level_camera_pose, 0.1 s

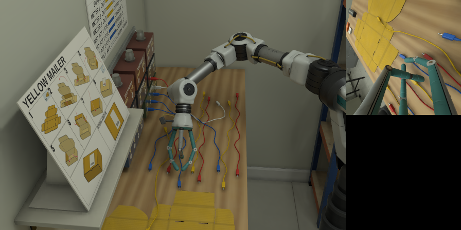R -7 986 1196, -9 79 -61, 10 61 78, 37, tips 0 53 155, 10 5 199, -10 6 199. Base. Camera 1038, -2 53 85, 100 3 0
R498747549491579439510561578037t500500500i500500500m500500500 B500500500

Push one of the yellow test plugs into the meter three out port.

R498746550490579440513561578037i500500501
